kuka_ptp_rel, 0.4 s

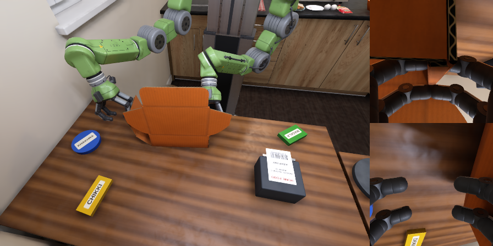R joints 17 18 55 37 148 138 8, 602 -274 91, 11 32 -94, -33 91 27, 46, tips 19 -31 131, 18 31 130, -18 31 130, -18 -31 131. L joints -36 -19 40 95 112 102 105, 520 59 68, 71 22 -67, -30 95 -1, 5, tips 18 12 130, 18 -9 129, -18 -5 127, -18 6 128. Torso joints 690. Base. Camera 945 148 597, -59 -26 -76, -35 93 -4

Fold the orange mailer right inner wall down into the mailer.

R: PTP_REL {A1 -3.77, A2 -1.17, A3 0.47, A4 -0.05, A5 0.63, A6 4.25, A7 2.01}
R: GRIP(45.8)
L: GRIP(0.0)
